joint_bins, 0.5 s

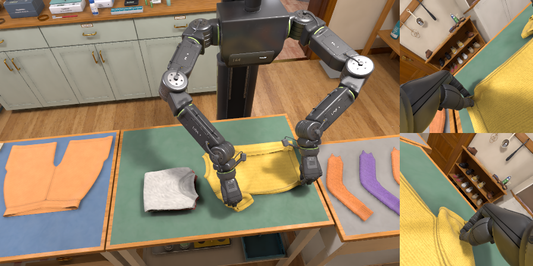R joints 85 29 -110 68 66 -35 45, 680 -160 814, 3 1 -100, 98 21 4, 0, tips 11 32 105, 14 41 105, 6 38 53, -8 35 47, -18 35 43. L joints 82 29 -102 84 45 -56 74, 634 103 824, 4 0 -100, -100 1 -4, 0, tips 12 -33 106, 14 -45 106, 6 -38 53, -8 -36 47, -18 -35 43. Torso joints 671. Base. Camera 1080 -286 1695, -64 3 -77, 9 99 -4

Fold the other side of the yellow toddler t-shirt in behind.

137 141 131 153 111 120 146 0 128 128 128 128 128 128 128 128 128 128 129 127 128 128 128 129 133 129 140 119 122 138 0 128 128 128 128 128 128 128 128 128 128 128 128 128 128 128 128 128 128 128
